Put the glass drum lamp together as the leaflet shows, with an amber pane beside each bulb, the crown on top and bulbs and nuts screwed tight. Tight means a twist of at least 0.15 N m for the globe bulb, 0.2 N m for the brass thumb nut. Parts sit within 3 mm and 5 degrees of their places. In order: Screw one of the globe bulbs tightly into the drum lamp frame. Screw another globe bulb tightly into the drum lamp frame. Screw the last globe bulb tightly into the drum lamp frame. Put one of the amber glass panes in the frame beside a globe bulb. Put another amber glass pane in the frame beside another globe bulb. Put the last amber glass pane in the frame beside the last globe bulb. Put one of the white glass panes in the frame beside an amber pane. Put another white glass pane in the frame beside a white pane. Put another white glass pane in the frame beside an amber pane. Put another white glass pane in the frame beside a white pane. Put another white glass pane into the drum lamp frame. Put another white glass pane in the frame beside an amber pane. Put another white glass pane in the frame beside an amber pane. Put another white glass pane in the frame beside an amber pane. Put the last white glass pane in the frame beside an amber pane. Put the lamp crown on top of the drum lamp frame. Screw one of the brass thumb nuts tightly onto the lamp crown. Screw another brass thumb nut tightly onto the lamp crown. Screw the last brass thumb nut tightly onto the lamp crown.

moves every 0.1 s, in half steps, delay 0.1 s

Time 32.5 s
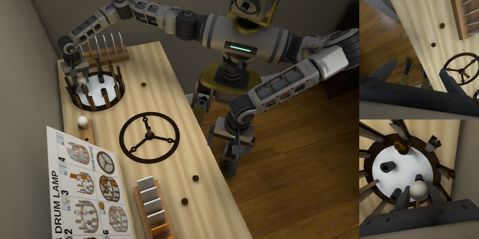C554 R390722462500600500407500462043e446645501 L546682353500600500405500531110e606595376

R498502502500604500500
R500502502500606500500
R500502502500600500500e502504500
R500500500500564500500
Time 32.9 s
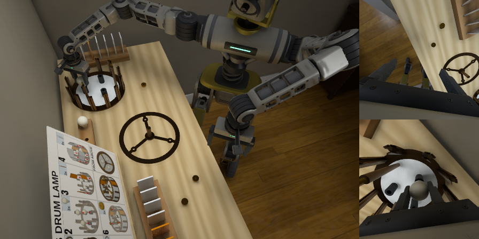C554 R390722462500600500408500539043e446645501 L546682353500600500405500531110e607596376

R500500500500524500510
hold
R500500500500498500500
R500500500500488500500
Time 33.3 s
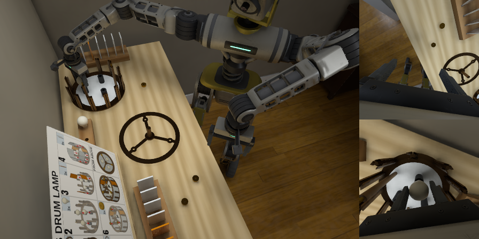C554 R390722462500600500423500563053e446646502 L546682353500600500405500531110e606595376

R500500500500472500500
R500498500500442500500
R500498500500412500500
R500500500500400500500e500504500
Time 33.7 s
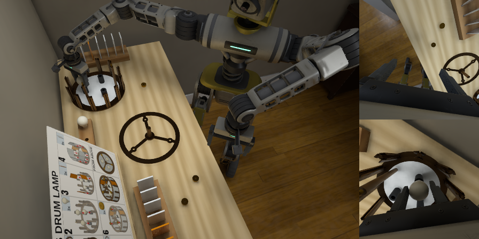C554 R390722462500600500410500544053e446645502 L546682353500600500405500531110e606595376

R500502500500398500500
R500500500500398500500
R500500500500396500500
R500500500498396500500e502502502
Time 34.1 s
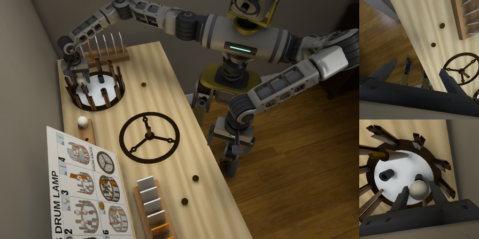C554 R390722462500600500405500470053e446646502 L546682353500600500405500531110e607596376

R500500500500398502500
R500500500500398502500
R500500500500398500500e502504500
R500500500500398500500
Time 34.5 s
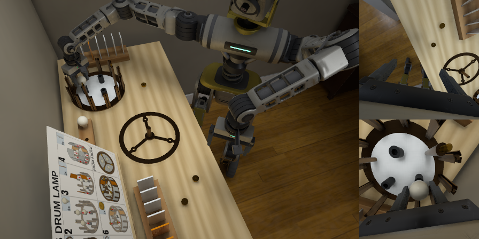C554 R390722462500600500453500412053e446645502 L546682353500600500405500531110e607596376

R500500500500398500500
R500500500500396500500
R498500498498396500500e502504500
R500500500500398502500
